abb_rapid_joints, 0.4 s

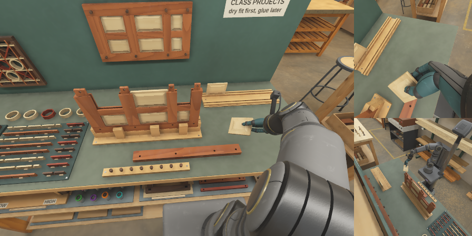R joints 46 -14 6 131 30 45 52, 383 -145 1019, 57 57 -59, 4 -74 -68, 10, tips 13 28 104, 20 51 105, 5 50 105. Torso joints 523. Base. Head -5 48. Camera 18 152 1494, 67 -6 -74, -9 -100 0
MoveAbsJ [46.4,-13.7,5.6,130.8,29.6,44.8,52.1], vmax, fine, tool0;
g_MoveTo 9.7;
Set_thumb [12.8,27.9,104.3];
Set_index [19.5,50.6,104.9];
Set_middle [4.8,49.9,105.5];
Set_torso [523.1];
Set_base [0.0,0.0,0.0];
Set_head [-5.0,48.1];

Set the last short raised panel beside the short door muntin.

MoveAbsJ [40.9,-18.9,17.1,119.2,19.9,50.3,40.7], vmax, fine, tool0;
g_MoveTo 0.0;
Set_thumb [14.7,48.0,96.6];
Set_index [17.9,41.6,101.6];
Set_middle [4.4,39.4,100.6];
Set_base [0.0,0.1,0.0];
Set_head [-5.1,48.1];
